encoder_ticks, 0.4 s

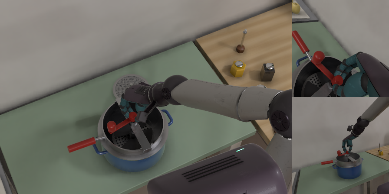R joints 24 23 53 114 0 17 -22, 466 235 175, -4 8 -100, 72 69 3, 16, tips 15 30 124, 24 61 125, 6 61 125, -10 43 56, -22 42 51. Torso joints 722. Camera -263 298 1364, 55 -8 -83, -12 -99 1
2326,2305,2654,3340,2049,2245,1803,16,15,30,124,24,61,125,6,61,125,-10,43,56,-22,42,51,722

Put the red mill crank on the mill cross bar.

2314,2316,2640,3348,2041,2227,1805,1,17,44,120,23,52,122,6,56,123,-10,43,55,-21,42,51,722
